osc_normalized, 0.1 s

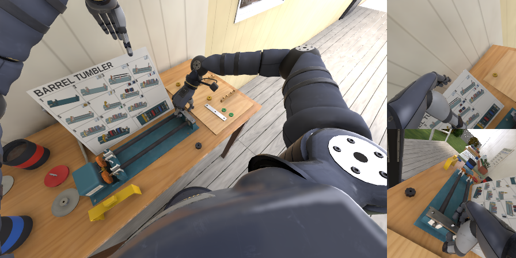R 480 -157 894, -2 -1 -100, -26 97 0, 20, tips 17 22 106, 17 71 107, 6 43 71, -10 40 62, -22 39 56. L 610 -27 1179, 0 0 -100, -100 0 0, 96, tips 15 12 123, 21 -106 124, 4 -106 125, -13 -107 122, -28 -104 102. Base. Camera 112 -29 1386, 47 -22 -85, -43 -90 0

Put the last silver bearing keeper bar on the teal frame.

[0.000, 0.000, 0.000, 0.000, 0.000, 0.000, 0.59, 0.000, 0.000, 0.000, 0.000, 0.000, 0.000, 0.000, 0.000, 0.000, 0.000, -0.002, 0.006, 0.000, 0.000, 0.000, 0.000, 0.000, 0.000, 0.000, 0.000, 0.000, -1.00, 0.000, 0.000, 0.000, 0.000, 0.000, 0.000, 0.000, 0.000, 0.000, 0.000, 0.000, 0.000, 0.000, 0.000, 0.000, 0.000, 0.000, 0.000]
